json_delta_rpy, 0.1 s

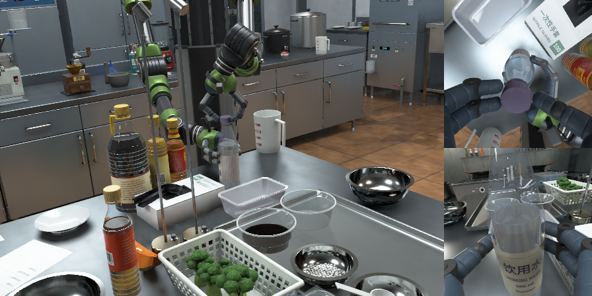R 646 233 115, 76 63 -17, 64 -77 0, 53, tips 0 -34 145, 12 36 146, -12 35 146. L 653 234 221, -1 5 -100, 5 -100 -5, 33, tips 0 25 130, 12 -24 130, -12 -25 131. Camera 1930 501 584, -92 -20 -32, -19 98 -6

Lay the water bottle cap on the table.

{"right": {"grip": 0.30}, "left": {"grip": 0.21, "index": {"index_x": 0.0, "index_y": -1.5, "index_z": 0.0}, "middle": {"middle_x": 0.0, "middle_y": -0.9, "middle_z": 0.3}}}
